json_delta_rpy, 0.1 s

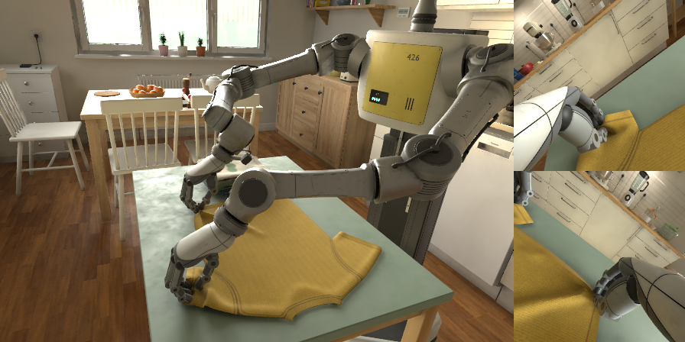R 697 -165 15, 1 0 -100, 97 -26 1, 0, tips 19 52 128, 24 66 134, 6 66 133, -11 66 131. L 849 100 15, 1 0 -100, -97 26 0, 8, tips 18 -43 131, 24 -66 133, 7 -68 133, -11 -68 131. Camera 1065 561 489, -56 -72 -41, -80 59 5

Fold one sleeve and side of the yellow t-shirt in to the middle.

{"right": {"position": {"x": -0.9, "y": 0.7, "z": 0.2}, "thumb": {"thumb_x": 0.0, "thumb_y": -1.0, "thumb_z": 1.4}}, "left": {"grip": 0.00, "thumb": {"thumb_x": -0.2, "thumb_y": -1.5, "thumb_z": 0.2}}}
